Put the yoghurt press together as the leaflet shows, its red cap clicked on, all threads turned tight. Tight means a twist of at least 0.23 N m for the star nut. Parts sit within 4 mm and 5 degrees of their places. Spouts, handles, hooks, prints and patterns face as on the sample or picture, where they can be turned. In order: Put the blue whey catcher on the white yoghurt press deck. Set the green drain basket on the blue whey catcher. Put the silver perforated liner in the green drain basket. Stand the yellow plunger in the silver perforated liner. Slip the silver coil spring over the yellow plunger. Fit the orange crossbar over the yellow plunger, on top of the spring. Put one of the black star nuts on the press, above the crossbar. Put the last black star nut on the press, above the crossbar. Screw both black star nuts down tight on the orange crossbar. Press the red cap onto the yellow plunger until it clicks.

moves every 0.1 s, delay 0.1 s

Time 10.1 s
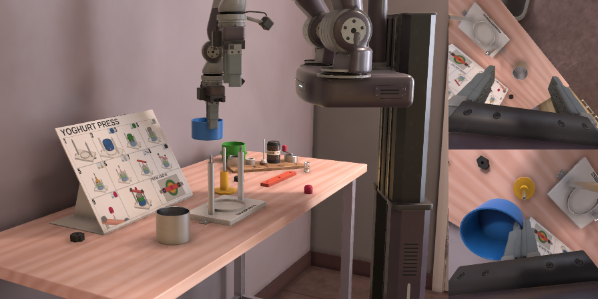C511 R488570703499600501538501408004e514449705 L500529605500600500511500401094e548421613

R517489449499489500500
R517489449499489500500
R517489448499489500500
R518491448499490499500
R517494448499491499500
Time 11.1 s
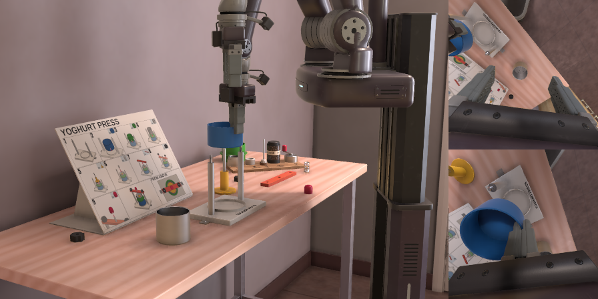C511 R506567649500600501568501427004e529449671 L500529605500600500511500401094e548421613

R502550497
R501546501
R501538501
R501528501
R501518501
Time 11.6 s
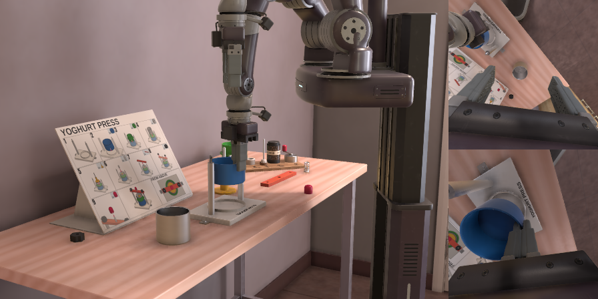C511 R507592645500600500569500428004e522469661 L500529605500600500511500401094e548421613

R501509502
hold
hold
hold
hold
hold
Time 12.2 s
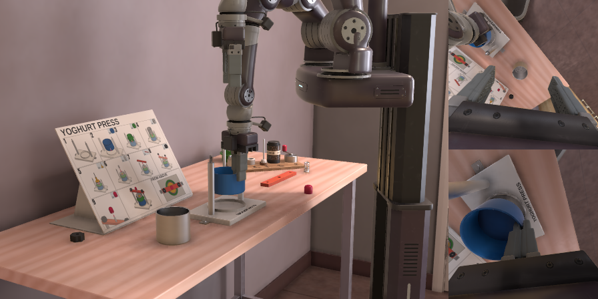C511 R507597645500600500569500428004e521474660 L500529605500600500511500401094e548421613

hold
R502499502
hold
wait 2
R499508501
R498516500
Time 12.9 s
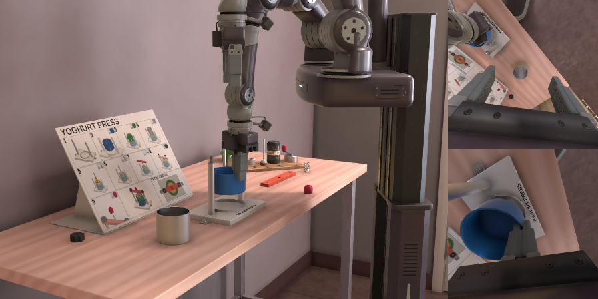C511 R507597646500600500569500428004e521474660 L500529605500600500511500401094e548421613

R499518500
R500516500
R501513501
R502509501
R502507501
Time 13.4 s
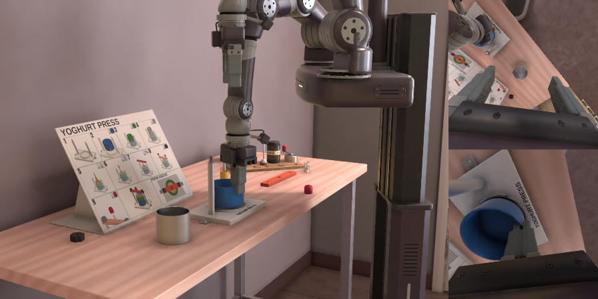C511 R506607645500600500569500428004e519483659 L500529605500600500511500401094e548421613

R501505501
R501503501
hold
hold
R501500501500500500518
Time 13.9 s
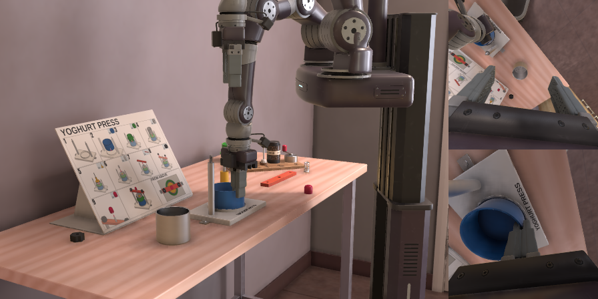C511 R506609645500600500569500428004e519485659 L500529605500600500511500401094e548421613

hold
hold
hold
R501497501
R501487501
R501475502e500476502 Le500500501
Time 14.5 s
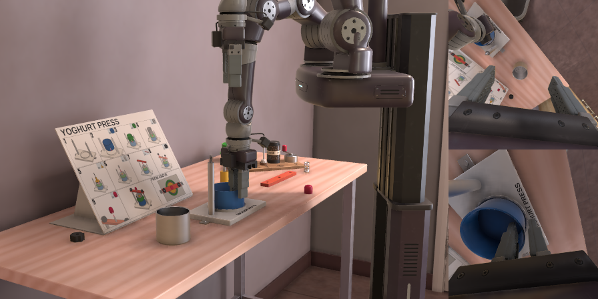C511 R506607645500600500569500428022e519483659 L500529605500600500511500401094e548421613

R501462508
R500454513500501500503
R500449517500502500500
R501449520500503499500
R501456527501504499500
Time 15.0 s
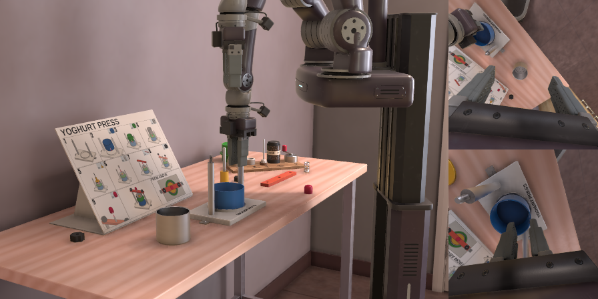C511 R506582652500600499567499426025e522459668 L500529605500600500511500401094e548421613

R501465535501504500500
R500480545501506500500
R500492554501508499500
R500499557500509499500
R501501557500510500500
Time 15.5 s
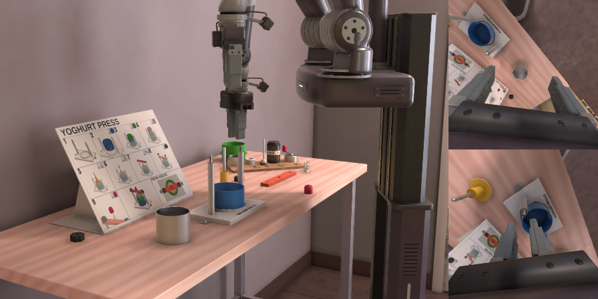C511 R505572677500600499558499418025e520448685 L500529605500600500511500401094e548421613

R501503557501510500500
R501505557501511500500
R501507557501511500500
R502507556501511500500e498507544 Le499500500
R502507556500512500500e501507546
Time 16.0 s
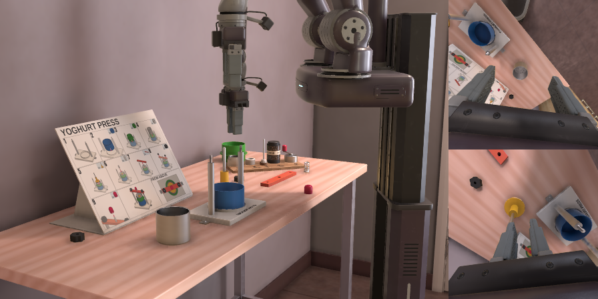C511 R504575707500600500540500408025e516450708 L500529605500600500511500401094e548421613

R500506557500512500500e501507546
R500506556500512500500e502508546
R500507556500512500500e505509544 Le500500500
R500507556501512501500
R501507556501512501500
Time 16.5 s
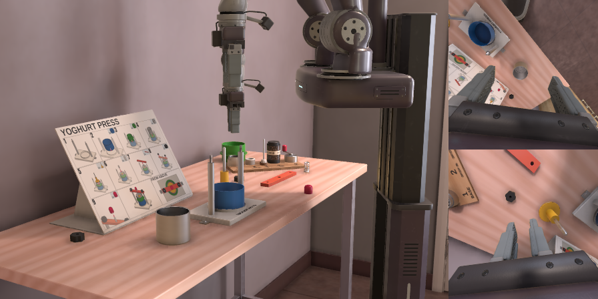C511 R504579737500600499518499402025e518454733 L500529605500600500511500401094e548422613

R501506556501512500500
R500506557501512500500
R501507556501511500500
R501507556501511500500
R501506556501511500500
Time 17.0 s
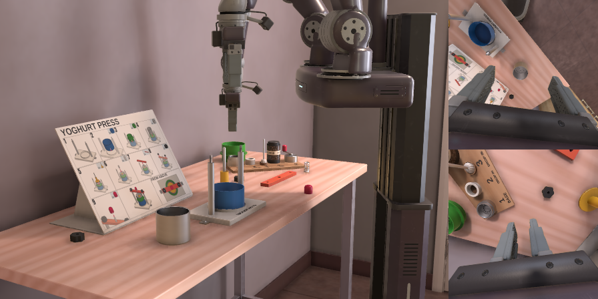C511 R503583765500600499499499400025e521460749 L500529606500600500511500401094e548422613

R501506555501510500500
R501506556501509500500
R500507555502509500500
R500507554502509500500
R501508552501508500500
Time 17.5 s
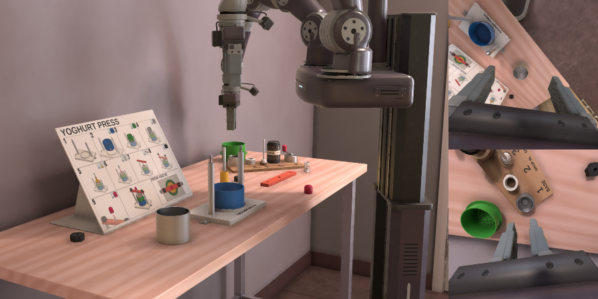C511 R502587798500600499479499402025e527473768 L500529606500600500511500401094e548422613

R501513544501506500500
R501517532501504500500
R501517519
R501515507
R501509501
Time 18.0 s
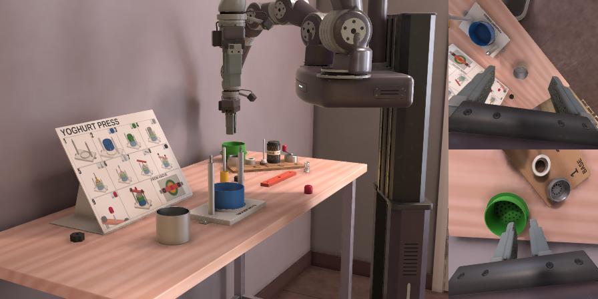C511 R502595813500600499473499404025e529487775 L500529606500600500511500401094e548422613

R501502499
hold
hold
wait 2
R500499498
R500498497
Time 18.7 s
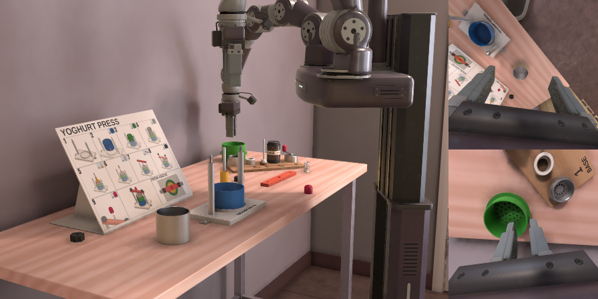C511 R502596813500600500473500404025e529488775 L500529606500600500511500401094e548422613

hold
hold
hold
R501508497
R500518495
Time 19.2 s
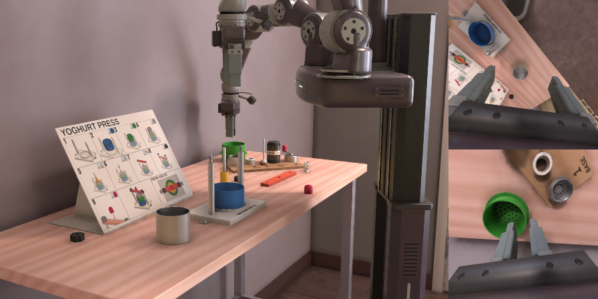C511 R502597812500600500473500404025e528489775 L500529606500600500511500401094e548422613

R500524496
R501525498
R501520499
R501513499
R501506498
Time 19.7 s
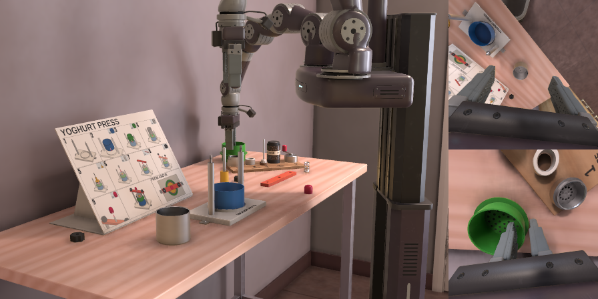C511 R502609812500600500473500404025e528499775 L500529606500600500511500401094e548422613

hold
hold
hold
R501499499500501500475
hold
hold
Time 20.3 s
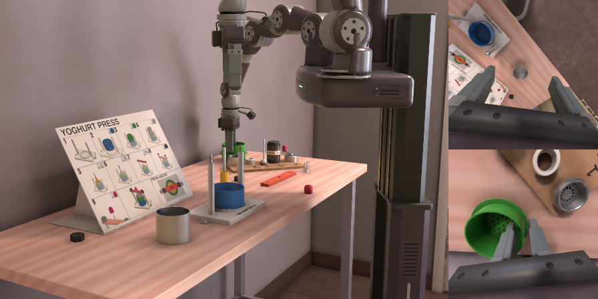C511 R502610812500600500472500404010e528500775 L500529606500600500511500401094e548422613

hold
R501492499 L499505498
R501480500 L493515497
R501467499 L486526495
R501455499 L481536494
